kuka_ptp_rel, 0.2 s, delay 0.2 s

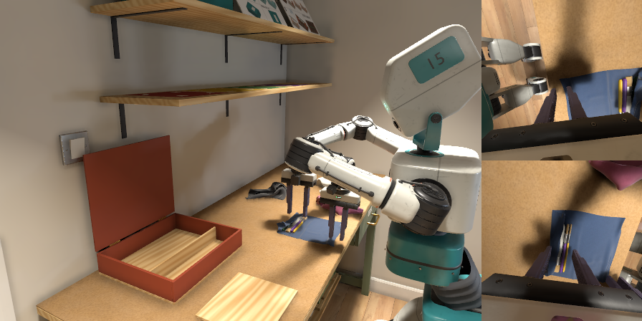R joints 110 25 -112 90 109 -77 -32, 493 -110 57, 0 2 -100, -100 -1 0, 53. L joints 110 5 -104 111 103 -72 13, 314 -35 32, 2 1 -100, 100 2 2, 27. Torso joints 256. Base. Camera 30 1109 596, 49 -83 -25, -86 -51 -1

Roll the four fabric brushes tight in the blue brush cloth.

R: PTP_REL {A1 1.61, A2 3.89, A3 -0.56, A4 6.46, A5 -0.82, A6 0.50, A7 2.32}
R: GRIP(44.4)
L: PTP_REL {A1 -0.22, A2 -0.14, A3 -0.22, A4 -0.28, A5 -0.20, A6 0.12, A7 -0.14}
